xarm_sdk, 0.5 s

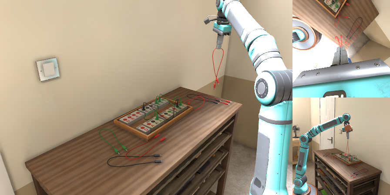R 615 -276 394, 11 -5 -99, 92 -38 12, 1. Base. Camera -187 695 632, 77 -48 -41, -54 -84 -1
arm.set_servo_cartesian([615.0, -276.0, 394.3, 173.2, 0.2, 67.6])
arm.set_gripper_position(4)
base.move(0.0, 0.0, 0.0)

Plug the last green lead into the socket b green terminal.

arm.set_servo_cartesian([614.7, -275.8, 393.4, 173.2, 0.2, 67.6])
arm.set_gripper_position(0)
